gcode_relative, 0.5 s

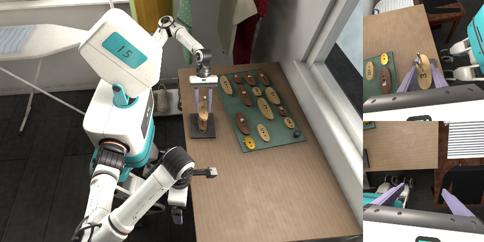R 320 -339 1092, 0 0 -100, 0 -100 0, 128. L 375 157 946, 7 -54 -84, -99 -13 0, 47. Base. Camera 364 -594 1866, -8 59 -80, 99 11 -2

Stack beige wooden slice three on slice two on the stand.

T2 G91 G1 X-0.3 Y-0.3 Z-73.6 A0.0 B0.0 C0.0 S33.9
